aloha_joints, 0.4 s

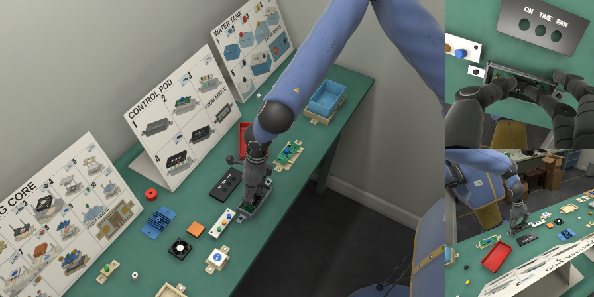R joints 129 17 -127 115 -53 24 -88, 671 -17 834, 0 0 -100, 3 -100 0, 36, tips 0 -16 177, 15 66 178, -15 19 179. Torso joints 469. Camera 488 703 1888, 24 -61 -75, -93 -37 0
[2.256, 0.290, -2.219, 2.000, -0.926, 0.423, -1.542, 0.24, 0.000, -0.016, 0.177, 0.015, 0.066, 0.178, -0.015, 0.019, 0.179, 0.469]

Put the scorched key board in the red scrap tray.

[2.272, 0.290, -2.214, 1.997, -0.933, 0.443, -1.569, 0.14, 0.000, -0.008, 0.173, 0.015, 0.065, 0.179, -0.015, 0.011, 0.176, 0.469]
